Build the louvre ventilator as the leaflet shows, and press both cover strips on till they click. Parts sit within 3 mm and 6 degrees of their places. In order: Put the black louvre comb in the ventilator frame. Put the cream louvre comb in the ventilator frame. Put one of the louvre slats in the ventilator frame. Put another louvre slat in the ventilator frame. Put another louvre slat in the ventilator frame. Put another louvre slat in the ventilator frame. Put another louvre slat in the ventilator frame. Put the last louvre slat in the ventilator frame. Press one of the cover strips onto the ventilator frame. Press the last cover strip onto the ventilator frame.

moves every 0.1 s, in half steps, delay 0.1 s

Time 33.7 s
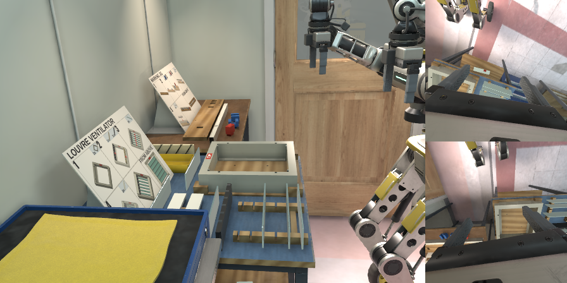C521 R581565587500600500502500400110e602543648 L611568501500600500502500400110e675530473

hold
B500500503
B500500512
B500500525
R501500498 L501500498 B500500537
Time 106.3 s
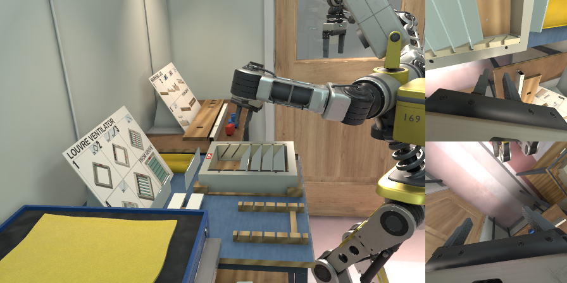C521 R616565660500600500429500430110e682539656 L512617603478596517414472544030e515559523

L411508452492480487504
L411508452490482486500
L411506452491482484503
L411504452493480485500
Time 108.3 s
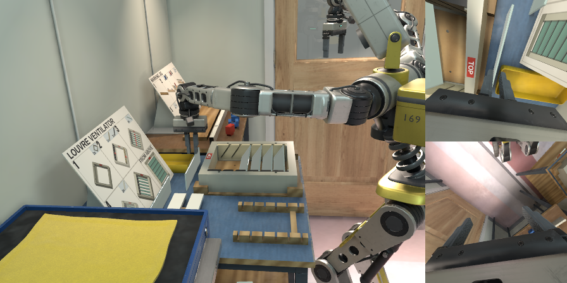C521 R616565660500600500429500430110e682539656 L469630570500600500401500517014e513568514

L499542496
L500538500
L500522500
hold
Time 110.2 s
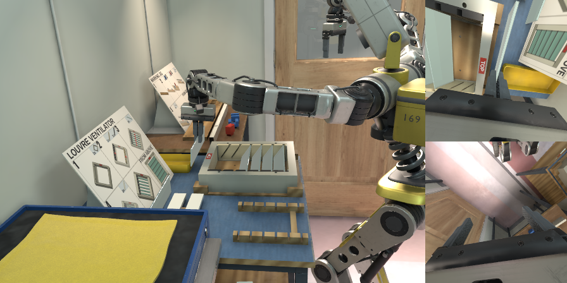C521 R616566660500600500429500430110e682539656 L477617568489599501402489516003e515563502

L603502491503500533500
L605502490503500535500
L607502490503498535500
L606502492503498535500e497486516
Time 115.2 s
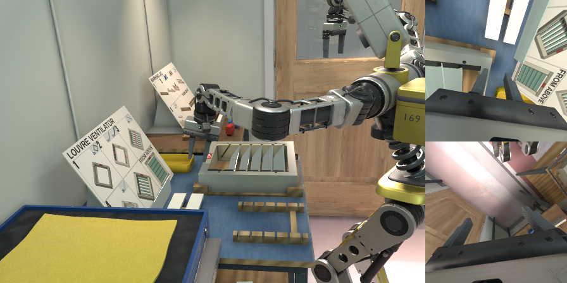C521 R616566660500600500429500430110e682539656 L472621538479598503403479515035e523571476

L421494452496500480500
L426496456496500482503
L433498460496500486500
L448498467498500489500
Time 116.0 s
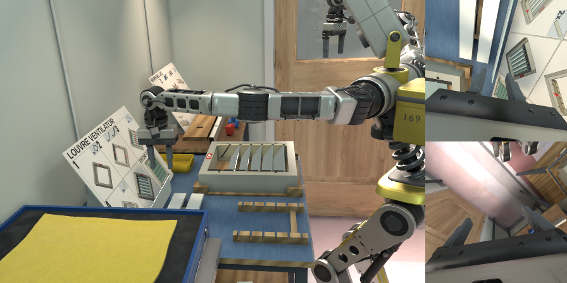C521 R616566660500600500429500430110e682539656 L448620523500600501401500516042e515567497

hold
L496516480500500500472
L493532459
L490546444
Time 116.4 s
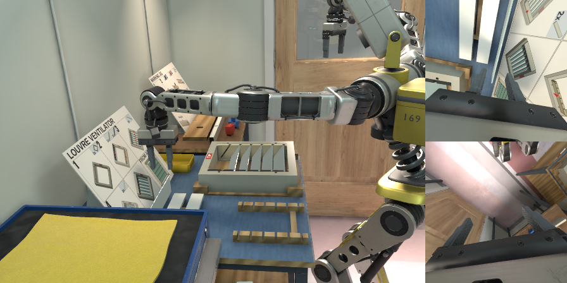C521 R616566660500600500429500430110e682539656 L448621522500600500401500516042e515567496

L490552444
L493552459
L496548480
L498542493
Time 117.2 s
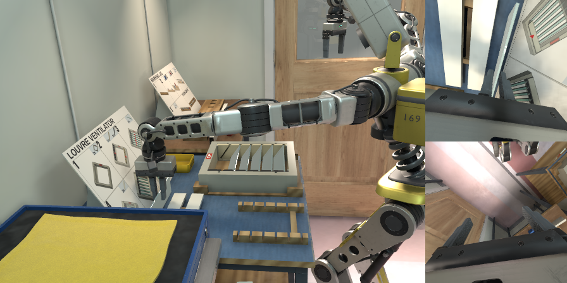C521 R616566660500600500429500430110e682539656 L446639510500600500401500516014e516575493

L500500500498500499486
hold
L500500500500500500500
hold
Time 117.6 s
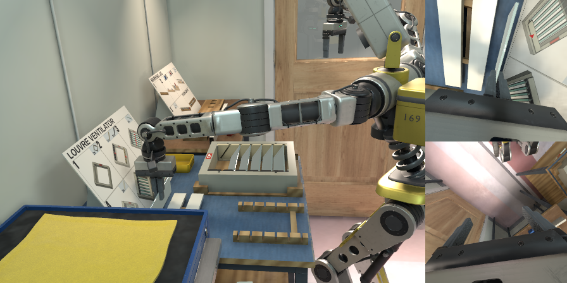C521 R616566660500600500429500430110e682539656 L446639510500600500401500516003e515575494

hold
hold
L500468500
L500432500e503466497
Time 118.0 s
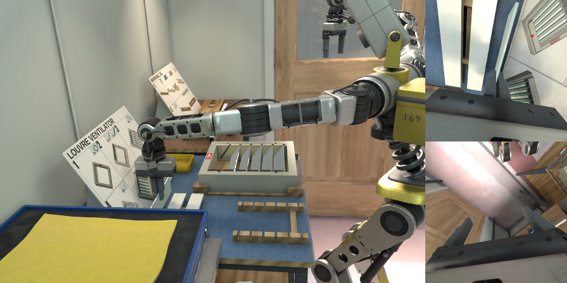C521 R616566660500600500429500430110e682539656 L446639510500600500401500516003e516575494

L503406503
L508400507499500502500
L524428521500500506500
L543462536502500511500
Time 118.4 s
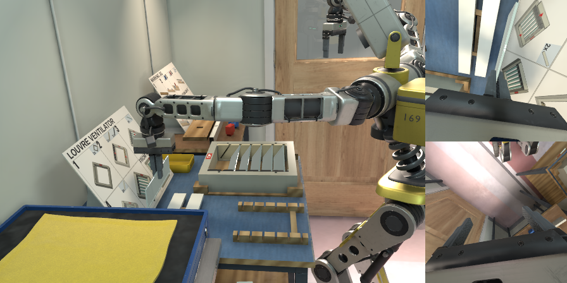C521 R616566660500600500429500430110e682539656 L447619511498600500401498515003e517568492

L556482547501500515500
L566492559502498518500
L574498568502500520500
L580500570504500520500
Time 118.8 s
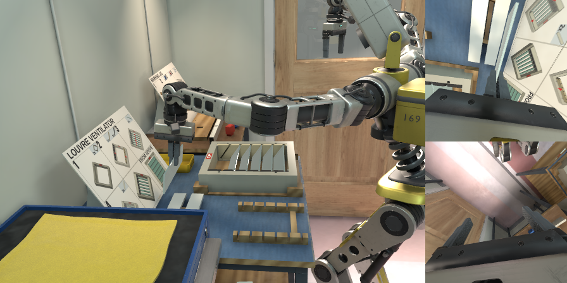C521 R616566660500600500429500430110e682539656 L460616522486599500402486515003e523569478

L582502570504500520500
L582502570504500520500
L580502570502500520500
L580502570501500522500
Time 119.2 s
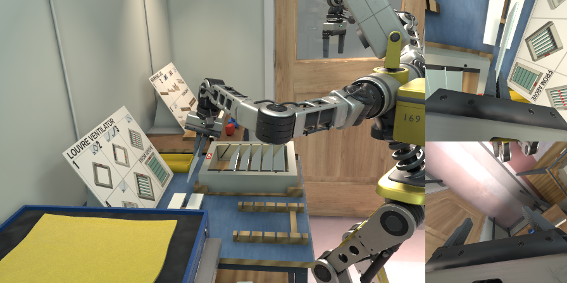C521 R616566660500600500429500430110e682539656 L477616537470595502406470514003e526572472

L580502570503500522500e488482521
L580502570504500520500
L580498570504500520500
L580500568502500520500
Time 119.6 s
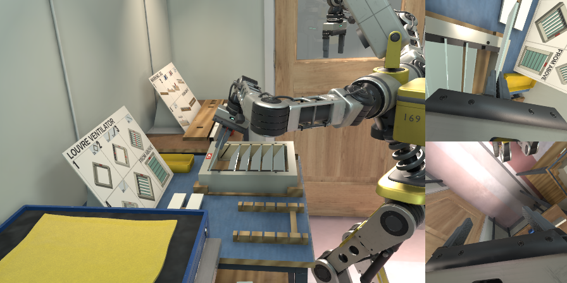C521 R616565660500600500429500430110e682539656 L494617552455589503412454513003e523569477

L571504565502500520500
L544520551501500515500
L516528533501500509500
L503518516
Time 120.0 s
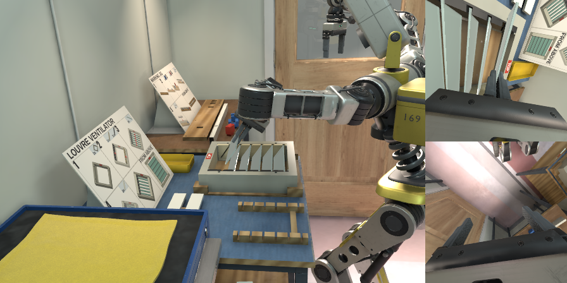C521 R616566660500600500429500430110e682539656 L506619564443582504419443513003e517564493

L501504504
hold
hold
hold
L491510501e501494503
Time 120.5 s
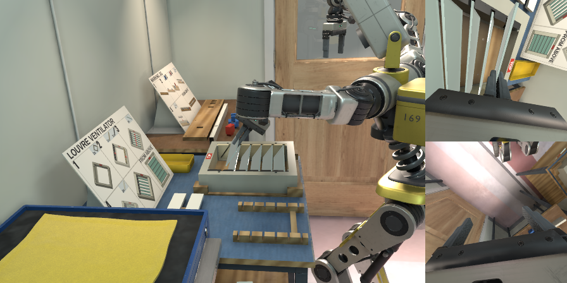C521 R616566660500600500429500430110e682539656 L507621566443582504419443513003e516564495

L487520502e499502502
L488516504e498506506
L494508504e499500504
L497506503504502501500e501502496
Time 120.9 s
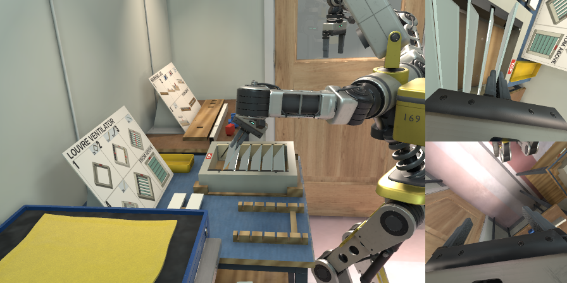C521 R616565660500600500429500430110e682539656 L504624566443582504419443513003e516564496

L496508501508504501500
L492512499
L489516501503502499500
L482522502
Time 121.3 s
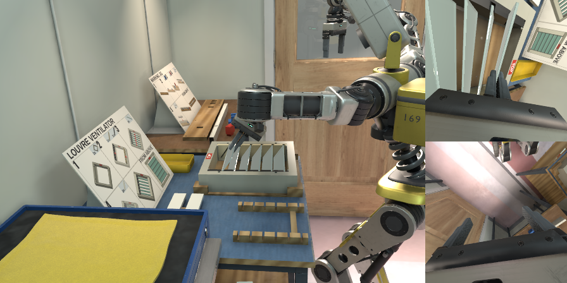C521 R616565660500600500429500430110e682539656 L503626566443582508419442512003e516566494

L478528503
L477534505
L477534505
L480528504
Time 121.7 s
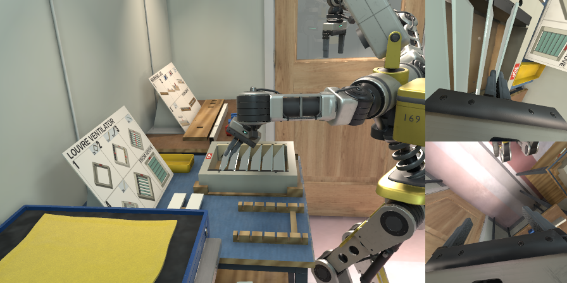C521 R616566660500600500429500430110e682539656 L498633567443582508419443512003e516568494

L484520503
L491514501
L493508502
L497504501
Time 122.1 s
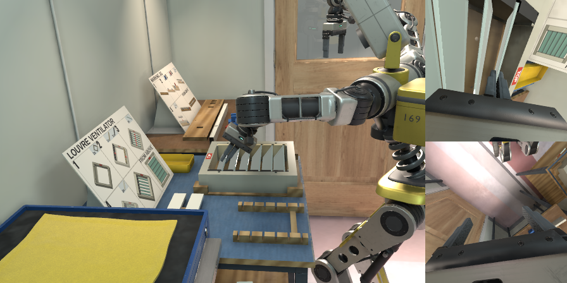C521 R616566660500600500429500430110e682539656 L495637567443582509419443512003e516570495

hold
L500500500
hold
L500500500500500500514
L500500500500500500509
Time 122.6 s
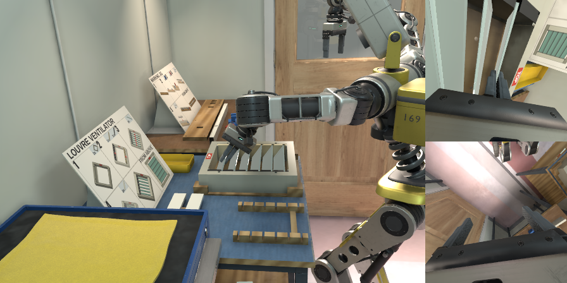C521 R616566660500600500429500430110e682539656 L495637567443582509419443512006e516570495

L503498499
L518476498
L532452492
L532436479499500496500
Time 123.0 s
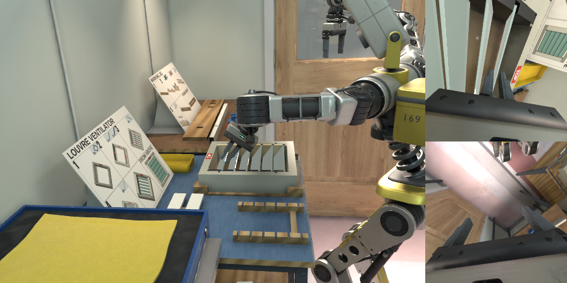C521 R616566660500600500429500430110e682539656 L497634567443582509419443512012e516569494

L519438462497500490507
L486462442497500484500
L455488429496500480504
L437502424495500477500
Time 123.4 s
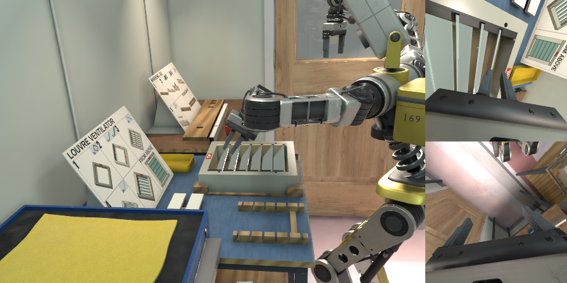C521 R616566660500600500429500430110e682539656 L498624557450587508415450513024e520568484

L436504423495500477505
L437504424497500478500
L437504424497500478505
L437504424495500477500
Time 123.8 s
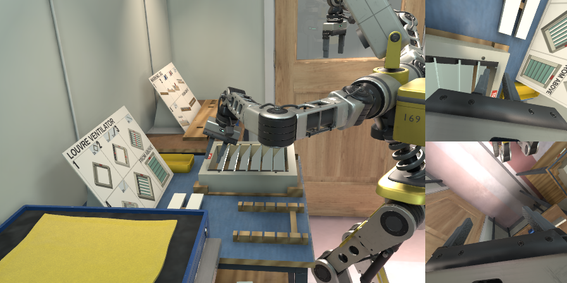C521 R616566660500600500429500430110e682539656 L484624541466594506407466514034e527574471

L437504424495500477505
L437504424496500480500
L438504422496500480505
L437502424495500477500
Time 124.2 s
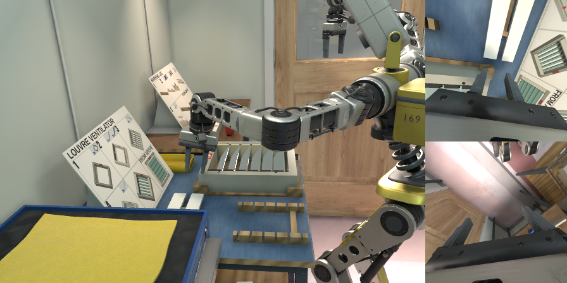C521 R616566660500600500429500430110e682539656 L471625524482598503403482515044e529575469

Re500500500 L439502426495500477503e478478533
L448502436496500482500
L458498450498500489500
L476500471
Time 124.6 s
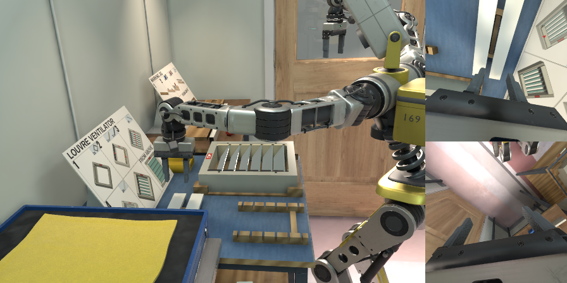C521 R616566660500600500429500430110e682539656 L459626510498600501401498516047e525572475

L491500489498500499500
hold
hold
hold
